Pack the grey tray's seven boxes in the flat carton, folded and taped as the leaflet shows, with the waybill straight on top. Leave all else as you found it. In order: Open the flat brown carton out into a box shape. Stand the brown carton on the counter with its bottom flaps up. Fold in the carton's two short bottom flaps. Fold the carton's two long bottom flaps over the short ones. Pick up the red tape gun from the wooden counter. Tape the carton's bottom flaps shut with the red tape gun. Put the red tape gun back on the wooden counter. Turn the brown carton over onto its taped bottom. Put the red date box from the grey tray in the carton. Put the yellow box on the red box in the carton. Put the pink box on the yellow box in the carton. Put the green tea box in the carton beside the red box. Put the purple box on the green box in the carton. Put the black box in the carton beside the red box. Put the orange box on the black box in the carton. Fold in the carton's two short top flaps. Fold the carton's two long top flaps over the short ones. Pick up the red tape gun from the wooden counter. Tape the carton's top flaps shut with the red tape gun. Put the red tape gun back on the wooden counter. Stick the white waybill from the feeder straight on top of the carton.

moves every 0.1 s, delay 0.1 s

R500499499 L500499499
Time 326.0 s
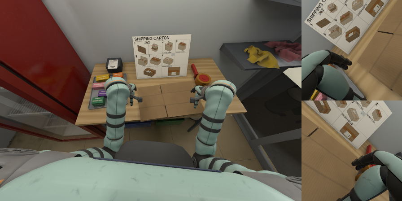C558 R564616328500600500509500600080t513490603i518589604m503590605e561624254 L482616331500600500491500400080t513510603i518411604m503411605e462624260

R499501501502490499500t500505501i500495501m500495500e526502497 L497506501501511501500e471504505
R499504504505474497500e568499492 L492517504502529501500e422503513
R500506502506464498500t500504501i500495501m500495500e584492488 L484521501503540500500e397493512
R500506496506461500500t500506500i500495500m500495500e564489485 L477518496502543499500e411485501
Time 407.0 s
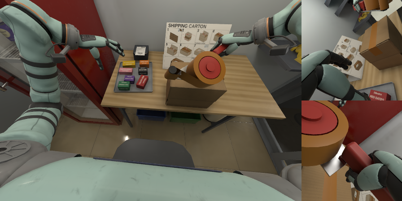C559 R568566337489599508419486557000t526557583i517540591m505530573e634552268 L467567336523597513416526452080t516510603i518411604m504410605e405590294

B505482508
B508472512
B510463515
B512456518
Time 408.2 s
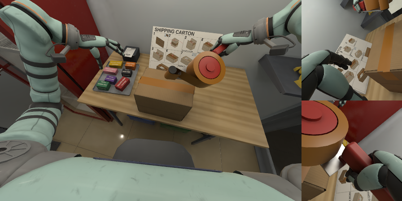C559 R568567337488599508419486557000t526557583i517540591m505530573e630552266 L467567336523597513416526452080t513511603i518411604m504411605e402590295

B516446523
B514451521
R495497499 B512458518
B509466514
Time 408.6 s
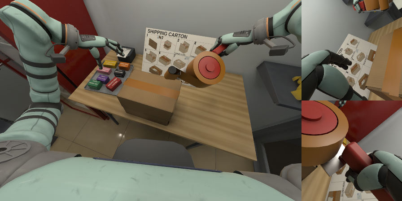C559 R567567337488599508419486557000t526557583i517539591m505530573e630552266 L467567336523597513416526452080t513511603i518411604m504411605e402590294

B507475510
B504485507
B502494503
hold
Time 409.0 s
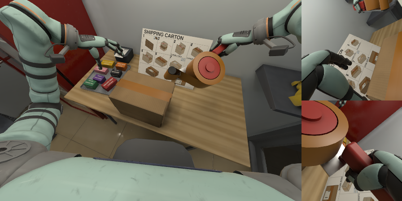C559 R567567337488599508419486557000t526557583i517539591m505530573e632552267 L466566336522597513416526452080t513511603i518411604m504411605e403590293

hold
hold
hold
hold
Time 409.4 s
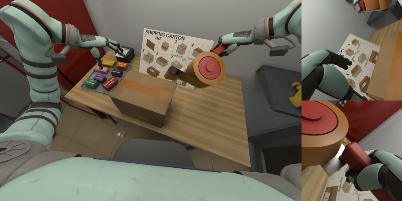C559 R568566337489599508419486557000t526557583i517539591m505530573e635552267 L467567336523596513416526452080t513511603i518411604m504411605e406590294

hold
hold
hold
R521510511498489498500
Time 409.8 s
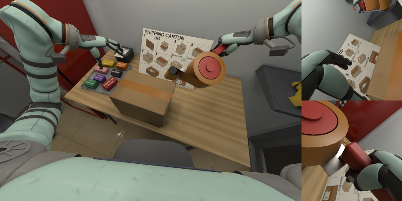C559 R568567337488599508419486557000t526557583i517539591m505530573e633552267 L467567336523597513416526452080t513511603i518411604m504411605e405590294

R544523524497478495500
R552529529497474494500m500497494
R549531528497475494500m500496491
R540535522497479495500i499489493m501495488
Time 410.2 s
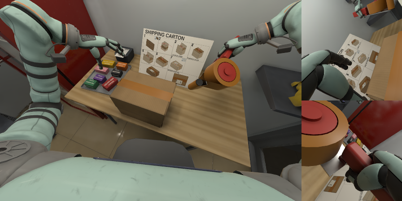C559 R586577347494600503405494530000t526557583i517539592m505529572e630557274 L467567336523597513416526452080t513511603i518411604m504411605e405590294

R529540515498484496500m501496487
R517543508499490496500i499490493m501497487
R508545503499495497500
R503547500
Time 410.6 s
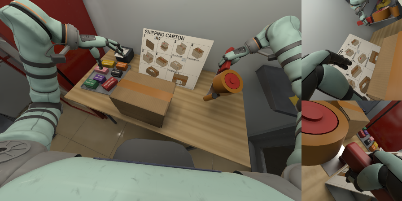C559 R598597354499600500400499509000t526557583i517539592m505527570e623563282 L467567336523597513416526452080t513511603i518411604m504411605e405590294

R501547499
R500547499
R499547499
R499547498
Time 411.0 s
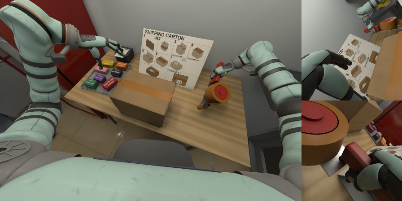C559 R598618354499600500400499508000t526557583i517539592m505527569e619573283 L467567336523597513416526452080t513511603i518411604m504411605e405590294

R499545498
R499535498
R499523498
R500516498
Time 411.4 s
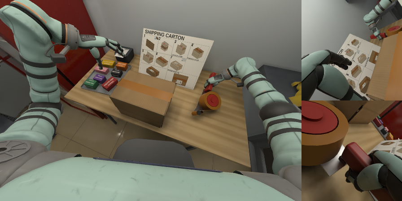C559 R598636354499600500400499508000t526557583i517539592m505527569e613581284 L467567336523597513416526452080t513511603i518411604m504411605e405590294

R499511498
R499505498
Rm499502500
Rm499503500
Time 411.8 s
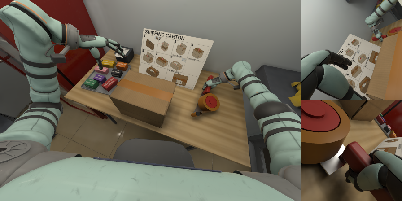C559 R599642354499600499400500509000t526557583i517539592m505527569e610583286 L467567336523597513416526452080t513511603i518411604m504411605e406590294

Rm499504499
Rt497500502i500502504m500503508
Rt497478516i499515507m500507512
Rt498476514i499515507m500509513
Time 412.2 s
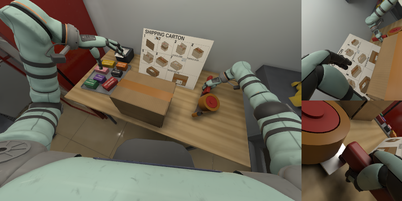C559 R598642354500600499400500509000t526557583i517540592m504529574e610583286 L467567336523597513416526452080t513511603i518411604m504411605e406590294

Rt500471513i497516506m500511512
R500498499501500499500t500465510i497518504m500512511
Rt494466508i500518503m501513510
R499498498501500500500t493472505i502517502m501515509
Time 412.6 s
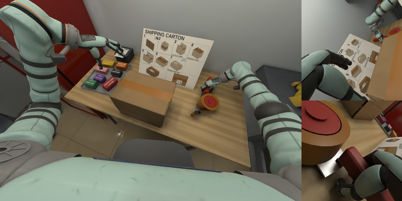C559 R599642354501600500400501509017t525523601i515562602m504543592e610583285 L467567336523597513416526452080t513511603i518411604m504411605e405590294

Rt493480502i502510501m500516508
Ri501504500m498517506
Rm495518505
Ri500499500m493518503
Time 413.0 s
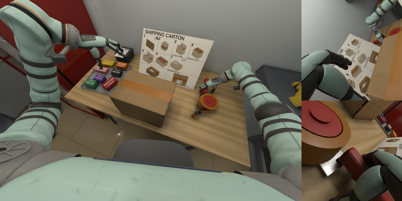C559 R599642354500600500400500509057t518498605i517574603m504563602e611584285 L467567336523597513416526452080t513511603i518411604m504411605e405590294

Rm493519501
Rt498499500i500499501m500509501
Rt497498500i501500502m504499501
Rt496498500i501500502m505493501
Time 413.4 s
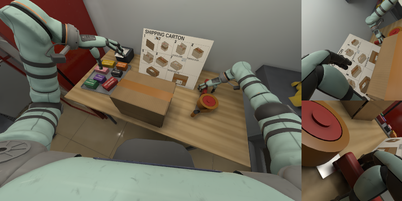C559 R599642354500600500400500509068t517497605i517573603m499581605e611584285 L467567336523597513416526452080t513511603i518411604m504411605e406590294

R500498500m503493500
R501498500m502496500
hold
R500498499t499500500
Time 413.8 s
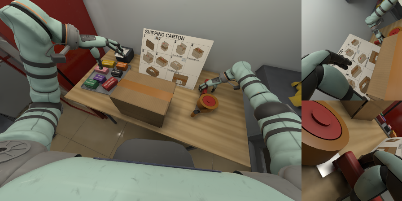C559 R599642354500600500400500509066t514495605i518574605m503574605e610583285 L467567336523597513416526452080t513511603i518411604m504411605e405590294

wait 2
R500474499t500505500i500494500m500495500 Lt500493502i500507501m500505500
R499451499t500505500
R499443497i500494500m500495500 Li500507500m500505500
R497443496500501501500t500504500i500495500m500495500 Li500505500m500505500
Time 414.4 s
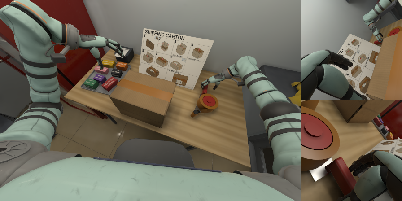C559 R599631355501600501400501509059t513498605i518569605m504570605e614580283 L467567336523597513416526452078t513507604i518417605m504414605e405590294

R491443492500504503500t500504500i500495500m500495500 Lt500497500i500505500m500505500
R484444486501508504500t500504500i500495500m500495500 Li500506500m500505500
R476448480502512505500t500504500i500495500m500495500 Li500506500m500505500
R469451475502515507500t500504500i500496500m500495500 Lt499499499i500505500m500505500
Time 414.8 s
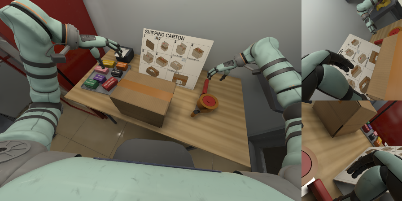C559 R595607352498600502401498515049t513503605i518564605m504564605e623572278 L467567336523597513416526452067t513502606i518423605m504420605e406590294

R464453471502517508500t500505500i500496500m500495500e522483471 L499498498t500497499i500506500m500505500
R463455470502517509500t500505500i500496500m500495500e519482473 Lt500496500i500506500m500505500
R462455470503517509500t500505500i500496500m500495500e515483476 Lt500496500i500505500m500505500
R462455471503518509500t500505500i500496500m500495500 Lt500495500i500505500m500505500
